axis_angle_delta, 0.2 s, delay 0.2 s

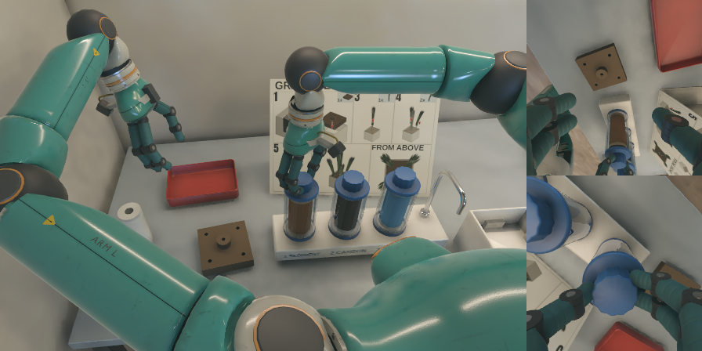R 401 109 207, -1 0 -100, -61 80 1, 32, tips 0 -26 144, 12 22 145, -12 24 146. L 473 360 273, -11 -31 -94, 94 -35 0, 74, tips 0 46 146, 12 -45 146, -12 -45 146. Base. Camera -93 254 710, 72 -10 -69, -17 -99 -4

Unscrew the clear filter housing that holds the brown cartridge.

right position: 0.4 0.0 0.0; rotation: 0.02 0.00 1.00 51.2; gripper: 1.7; thumb: 0.0 2.9 -1.3; index: 0.0 -2.0 -0.7; middle: 0.0 -2.3 -0.8
left position: 0.1 0.0 -0.2; rotation: 0.03 1.00 -0.08 0.1; gripper: 7.4; thumb: 0.0 0.0 0.0; index: 0.0 0.0 0.0; middle: 0.0 0.0 0.0
base: 0.0 0.0 0.0
